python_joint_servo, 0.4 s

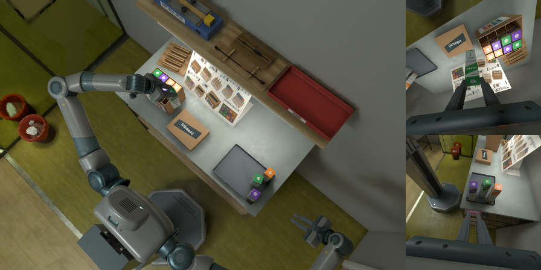R joints 89 78 -80 83 -56 96 -83, 525 -508 262, -2 57 -82, 100 4 0, 16. L joints 133 64 -111 121 95 -73 40, 579 319 379, 48 -15 -87, 29 96 0, 40. Torso joints 753. Base. Camera 275 -261 1723, 17 22 -96, 68 -74 -5
right.servo_j([1.554, 1.357, -1.389, 1.446, -0.981, 1.675, -1.442])
right.gripper.move(0.016)
left.servo_j([2.314, 1.125, -1.935, 2.115, 1.665, -1.269, 0.697])
left.gripper.move(0.040)
torso.move(0.753)
base.move(0.000, 0.000, 0.000)

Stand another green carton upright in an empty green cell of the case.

right.servo_j([1.555, 1.356, -1.388, 1.445, -0.982, 1.676, -1.441])
left.servo_j([2.368, 1.302, -1.974, 2.061, 1.599, -1.389, 0.664])
left.gripper.move(0.037)
